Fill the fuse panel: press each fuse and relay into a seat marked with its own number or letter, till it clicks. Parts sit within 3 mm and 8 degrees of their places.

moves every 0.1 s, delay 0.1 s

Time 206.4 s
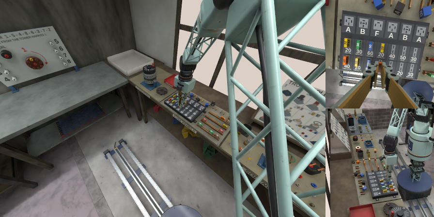C548 R538662408500600500569500428007e542494325

R500508500
R500510500
R500511500
R500512500
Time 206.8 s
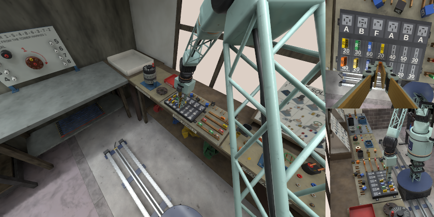C548 R538666408500600500569500428007e542496327

R500512500
R500510500
hold
hold
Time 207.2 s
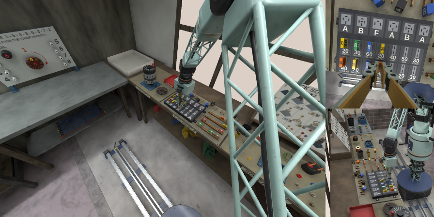C548 R538667409500600500569500428007e542497328

R500505500
R500501500500500500515
R500500500
hold
hold
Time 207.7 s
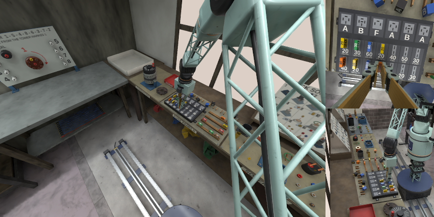C548 R538667408500600500569500428014e542497327

R500498500
R500494500
R501489500
R504485499500498500500
